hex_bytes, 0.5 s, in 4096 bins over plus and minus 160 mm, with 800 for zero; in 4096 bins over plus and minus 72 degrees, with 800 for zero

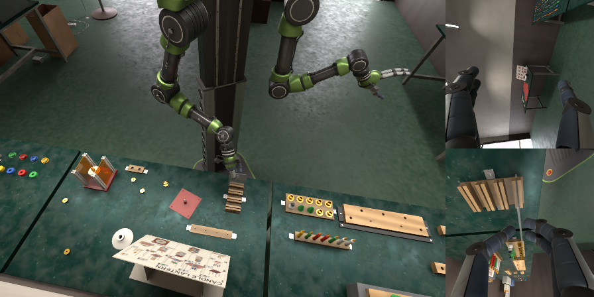R 105 1020 575, 37 93 -6, 17 0 99, 14, tips 0 -16 145, 12 15 147, -12 15 146. L 803 665 848, 98 14 -13, -14 99 2, 126, tips 0 75 145, 12 -74 147, -12 -74 147. Base. Camera 1176, 2 81 58, 100 -3 0

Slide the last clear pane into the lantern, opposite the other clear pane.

8217F8859800800800E35800800800800800800800800800800800800800800800000800800800800800800800800800800800800
